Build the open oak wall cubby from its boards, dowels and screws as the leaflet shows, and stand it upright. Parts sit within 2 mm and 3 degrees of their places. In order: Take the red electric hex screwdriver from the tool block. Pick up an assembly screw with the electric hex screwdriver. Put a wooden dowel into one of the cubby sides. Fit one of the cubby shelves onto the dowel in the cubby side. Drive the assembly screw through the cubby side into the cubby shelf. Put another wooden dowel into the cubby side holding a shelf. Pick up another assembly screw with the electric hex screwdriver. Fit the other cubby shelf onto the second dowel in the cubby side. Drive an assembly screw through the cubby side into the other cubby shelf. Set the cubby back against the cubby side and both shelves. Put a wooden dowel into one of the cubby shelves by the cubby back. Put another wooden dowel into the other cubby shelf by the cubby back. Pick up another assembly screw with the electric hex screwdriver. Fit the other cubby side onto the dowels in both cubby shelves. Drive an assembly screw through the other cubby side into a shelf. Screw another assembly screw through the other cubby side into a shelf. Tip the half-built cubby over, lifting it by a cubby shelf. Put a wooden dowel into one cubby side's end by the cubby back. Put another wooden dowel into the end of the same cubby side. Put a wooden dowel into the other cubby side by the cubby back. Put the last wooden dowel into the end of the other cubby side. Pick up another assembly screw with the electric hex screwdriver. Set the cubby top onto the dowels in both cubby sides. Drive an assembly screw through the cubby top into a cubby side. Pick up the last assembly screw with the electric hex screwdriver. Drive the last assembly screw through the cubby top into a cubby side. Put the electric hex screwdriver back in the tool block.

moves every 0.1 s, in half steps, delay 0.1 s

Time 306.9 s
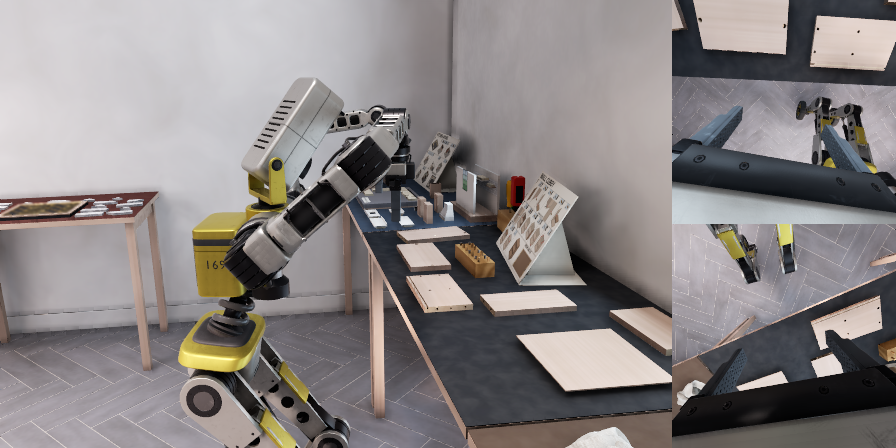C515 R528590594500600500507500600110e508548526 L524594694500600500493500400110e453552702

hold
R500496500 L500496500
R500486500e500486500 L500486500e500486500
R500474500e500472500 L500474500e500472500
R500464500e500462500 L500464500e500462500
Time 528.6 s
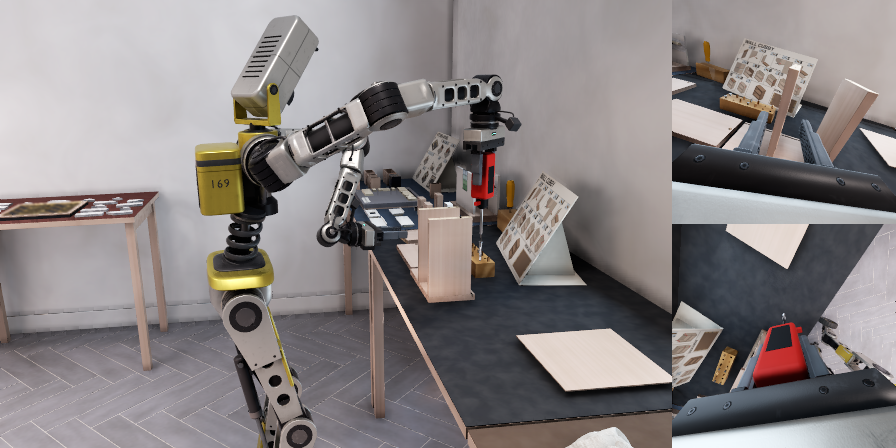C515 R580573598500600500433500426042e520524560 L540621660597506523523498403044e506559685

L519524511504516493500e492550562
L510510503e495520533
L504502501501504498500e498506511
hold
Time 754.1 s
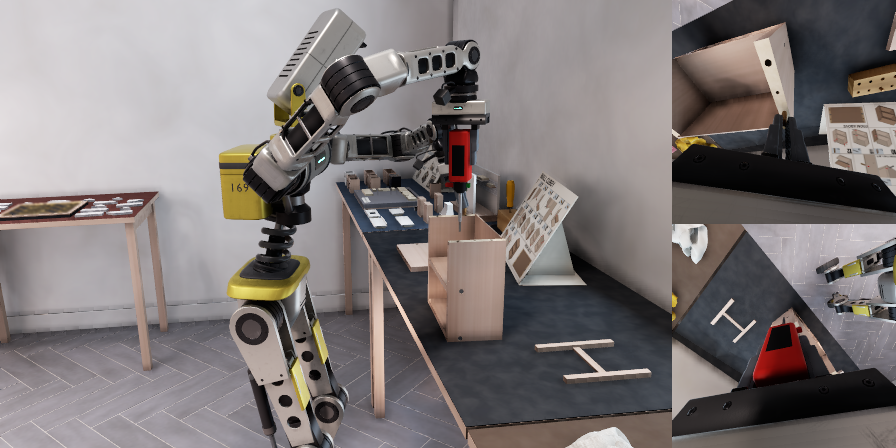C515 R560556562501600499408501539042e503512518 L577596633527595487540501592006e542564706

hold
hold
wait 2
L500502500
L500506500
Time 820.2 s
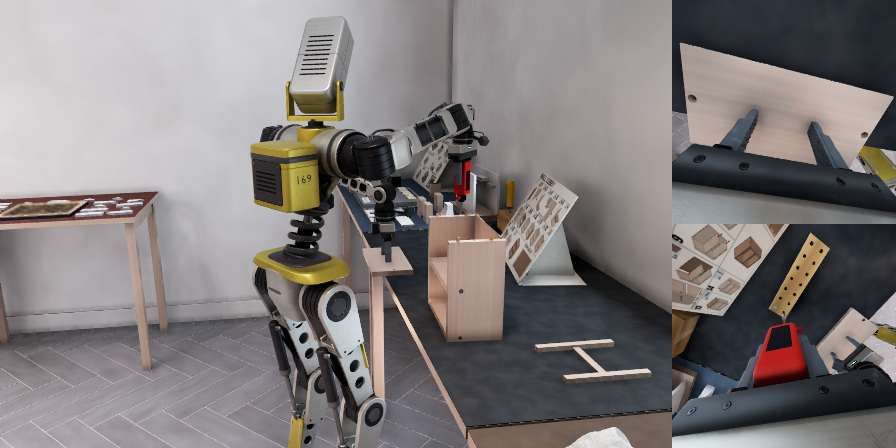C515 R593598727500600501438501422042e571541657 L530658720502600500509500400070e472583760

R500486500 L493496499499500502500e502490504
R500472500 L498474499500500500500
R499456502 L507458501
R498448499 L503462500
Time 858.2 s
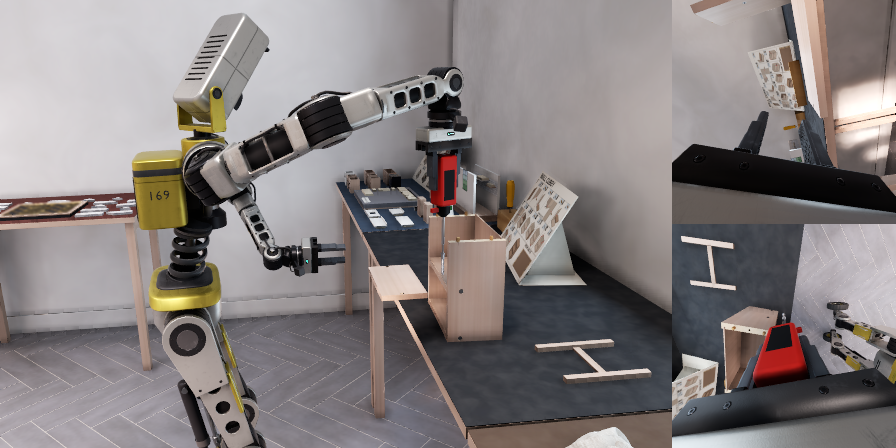C515 R551568561500600500410500456042e491528524 L497641684599500511495590543044e409597725

L492490488464488496500
L492490488466490494500
L494490489467490493500
L494492492470490492500
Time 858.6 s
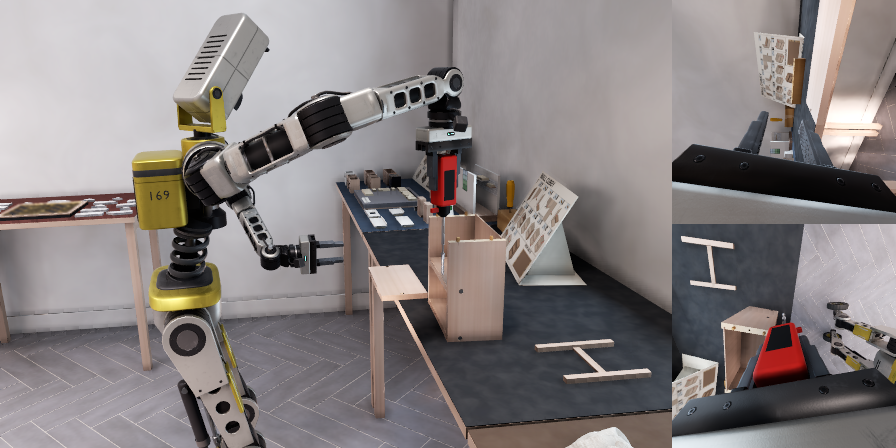C515 R551568561500600501410500456042e491528524 L495639681598500520496599516044e409601723

L494494495475494495500
L495496496484496497500
L497496497491498498500
Le507500501
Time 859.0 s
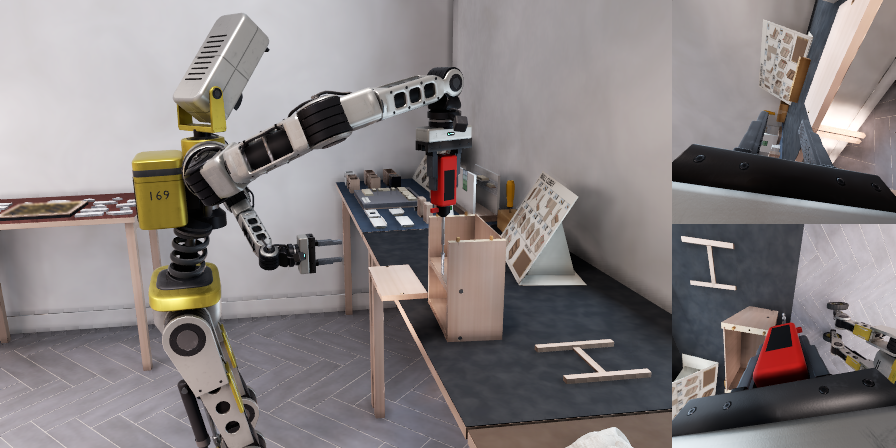C515 R551568561500600501410500456042e491528524 L494638680597501524499600500044e408603721

L500500500
hold
B501500499
B506500489
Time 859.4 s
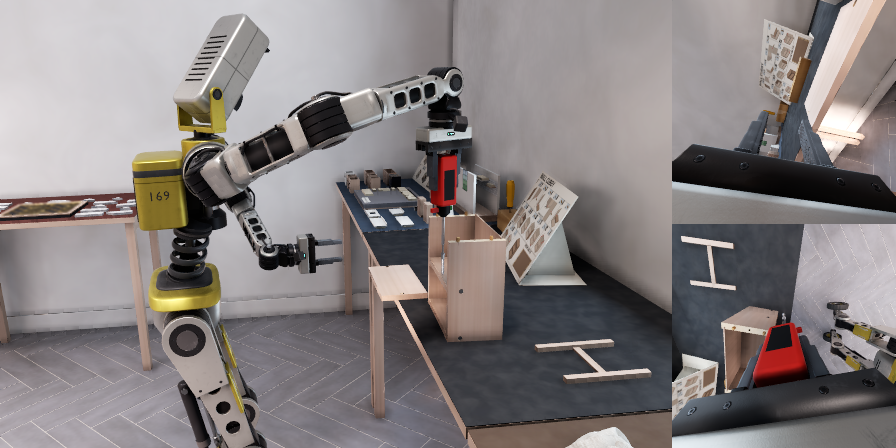C515 R551568561500600501410501456042e491528524 L494638680597500524500600499044e409603722

B514500472
R503500497 B520499458
L504500498 B522499456
B517499466
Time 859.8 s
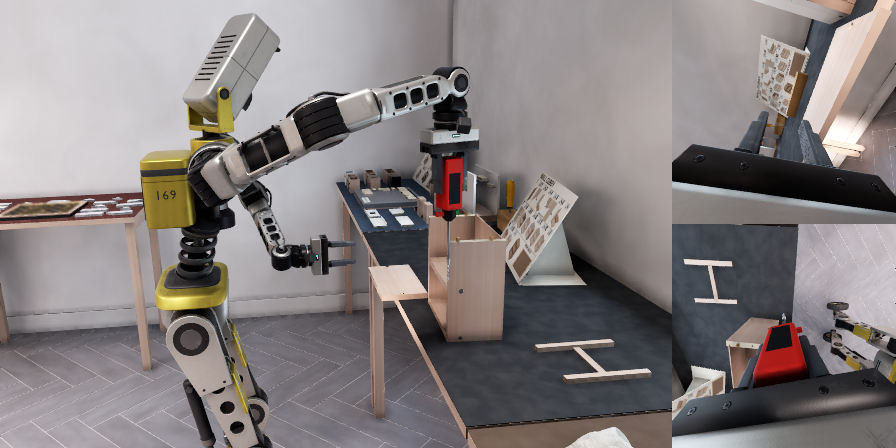C515 R553568549500600500407501465042e489528519 L507638673599501515500600499044e423603722

B508500484
R496496505 L496500502
hold
hold
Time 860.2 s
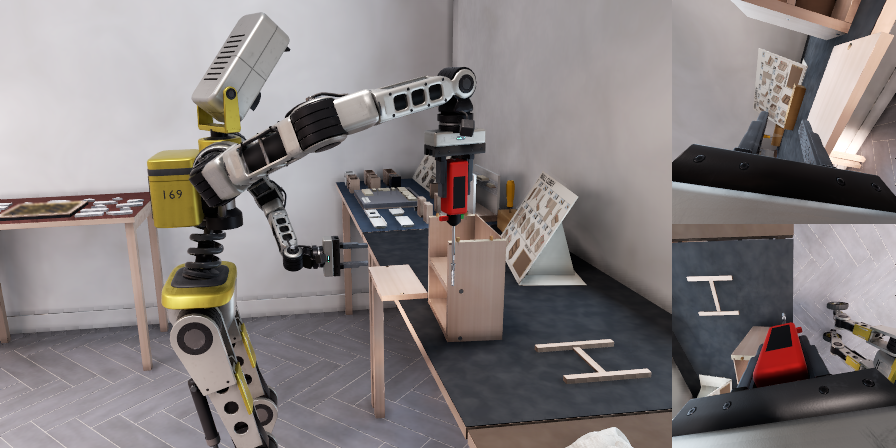C515 R553568543500600501405501469042e488528515 L513638669599500511500600499044e435603721

hold
hold
hold
L486502498
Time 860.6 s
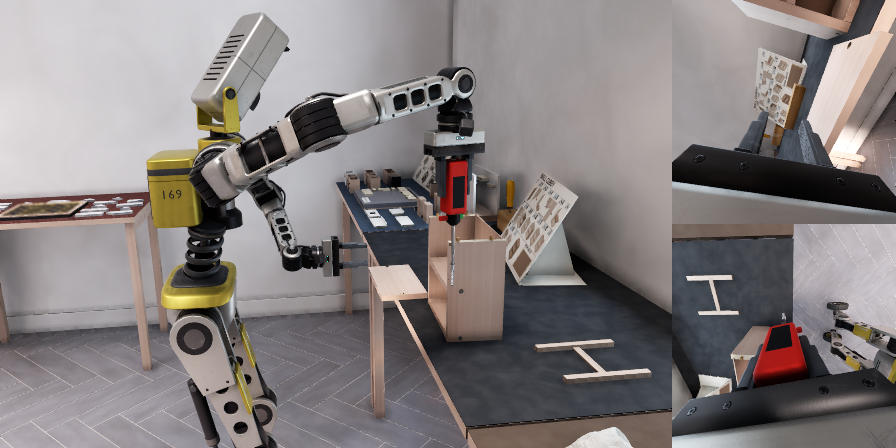C515 R553568544500600500405501469042e488528515 L513638669599501511500600499044e435603722

L474508496498498499500
L484536497
L505566497500500500500
L515580497503502500500
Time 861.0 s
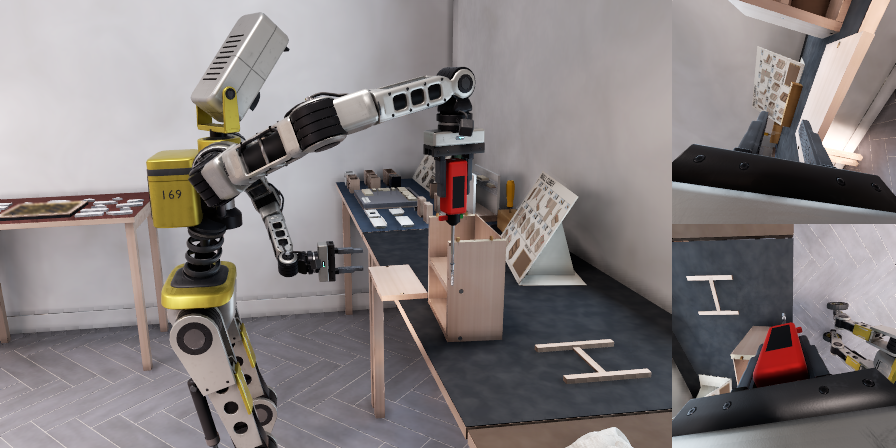C515 R553568543500600500405501469042e488528515 L510644668599500511500600499044e433605720

L514578499
L510562501
L507542501e513516479
L503522500
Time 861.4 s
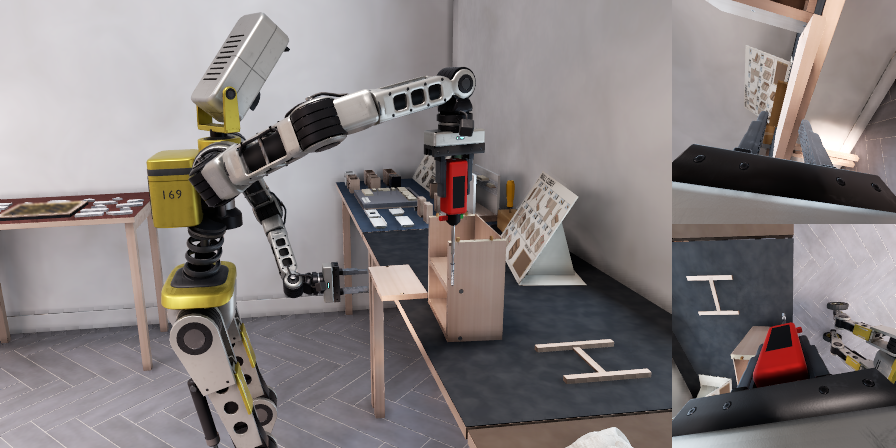C515 R553568543500600500405501469042e488528515 L513659668599499511501600500044e435612713

hold
L500500500
hold
L503500500
L517500502
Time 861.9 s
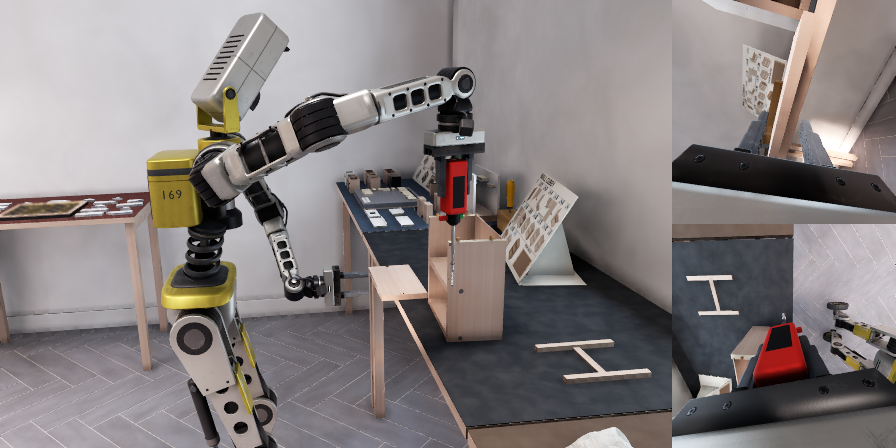C515 R553568543500600500405501469042e488528515 L513660668599500511500600500044e436613712

L536498504502500501500
L550498506
L556500506
L550500506
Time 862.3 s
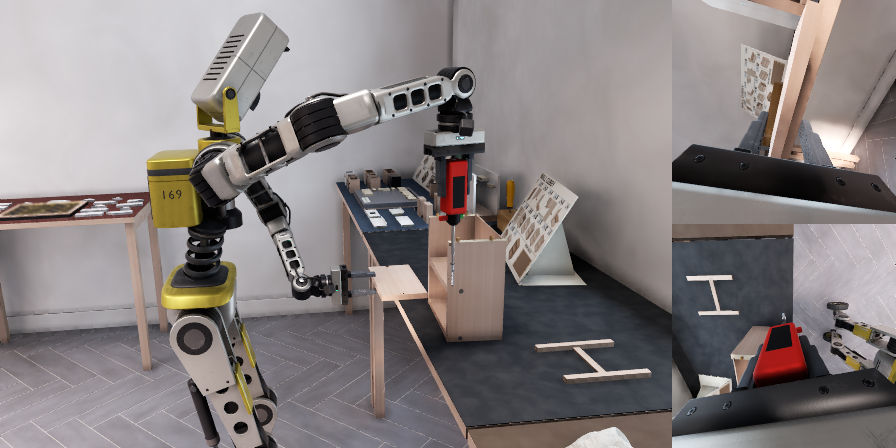C515 R553568543500600500405501469042e488528515 L520660668599500511500600500044e439613711

L539500504
L520500504
hold
hold
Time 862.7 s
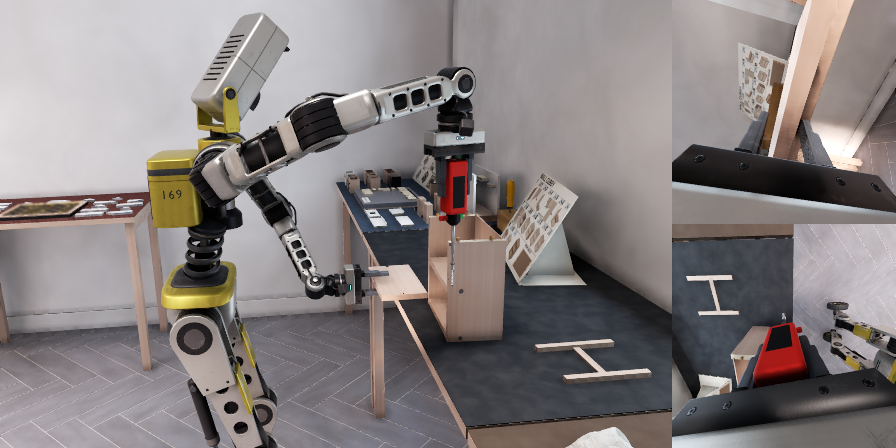C515 R553568543500600500405500469042e488528515 L529660669599500511500600500044e443613709

L498500499500500500460
L498500499500500500460
L500500500500500500471
hold
